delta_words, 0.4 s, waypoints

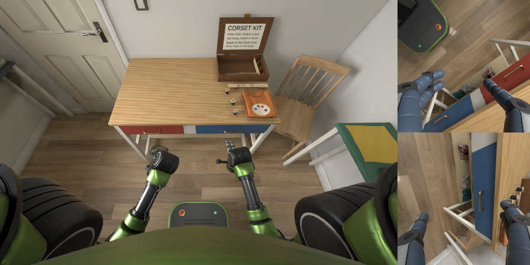R 168 807 318, 0 76 65, -1 -65 76, 126, tips 0 -75 146, 12 74 147, -12 75 146. L -170 745 270, 0 99 17, -71 -12 69, 71, tips 0 45 145, 12 -43 146, -12 -43 146. Base. Head 0 60. Camera 1647, 0 87 50, 100 0 0

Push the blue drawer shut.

done
